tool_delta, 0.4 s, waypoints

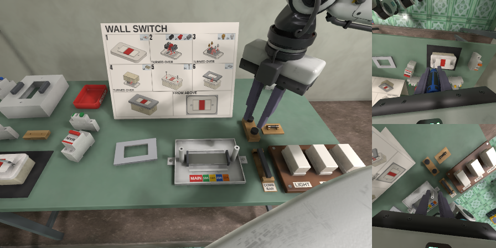R 169 309 297, 0 100 0, 69 0 -72, 26. L -450 308 197, 4 95 30, -96 11 -24, 25. Base. Head -25 48. Camera 456, 0 74 67, 100 0 0

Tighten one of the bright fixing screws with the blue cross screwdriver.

R500500499 L500500500499499496475 B500500500 E500500
